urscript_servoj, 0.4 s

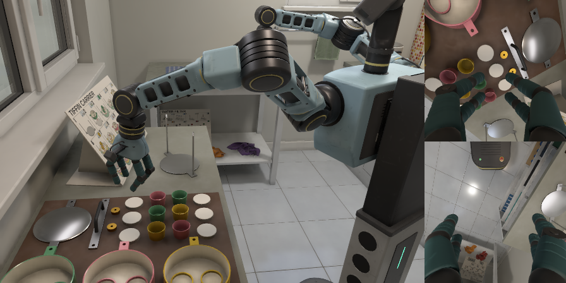R joints 118 1 -96 63 118 -97 -27, 472 48 302, 0 0 -100, 0 100 0, 112, tips 19 -66 131, 19 66 131, -19 66 131, -19 -66 131. L joints 30 134 -64 98 -52 57 -1, 245 651 170, 13 8 -99, 81 56 15, 31, tips 19 23 131, 19 -24 131, -19 -24 131, -19 24 131. Torso joints 706. Base. Camera -473 869 636, 75 -49 -44, -53 -84 2
servoj([2.0614, 0.0098, -1.6787, 1.1079, 2.0558, -1.7006, -0.4675]) # right
rq_move(0) # right
set_thumb([0.019, -0.066, 0.131]) # right
set_index([0.019, 0.066, 0.131]) # right
set_middle([-0.019, 0.066, 0.131]) # right
set_ring([-0.019, -0.066, 0.131]) # right
servoj([0.5169, 2.3386, -1.1086, 1.7032, -0.9067, 0.9904, -0.0112]) # left
rq_move(183) # left
set_thumb([0.019, 0.023, 0.131]) # left
set_index([0.019, -0.024, 0.131]) # left
set_middle([-0.019, -0.024, 0.131]) # left
set_ring([-0.019, 0.024, 0.131]) # left
set_torso([0.706])
set_base([0.000, 0.000, 0.0000])

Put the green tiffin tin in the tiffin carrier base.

servoj([0.3448, 2.2852, -1.1578, 1.5019, -0.8394, 0.9024, 0.4654]) # left
rq_move(228) # left
set_thumb([0.019, 0.016, 0.129]) # left
set_index([0.019, -0.015, 0.129]) # left
set_middle([-0.019, -0.014, 0.129]) # left
set_ring([-0.019, 0.015, 0.129]) # left
